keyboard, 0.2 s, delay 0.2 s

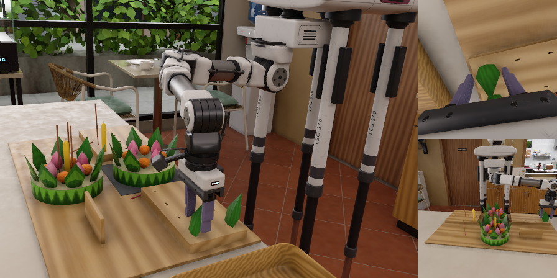R 6 450 758, 0 100 1, -50 -1 87, 58. Base. Camera 517, 2 34 94, 100 -6 0

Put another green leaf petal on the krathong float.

> f1 x40
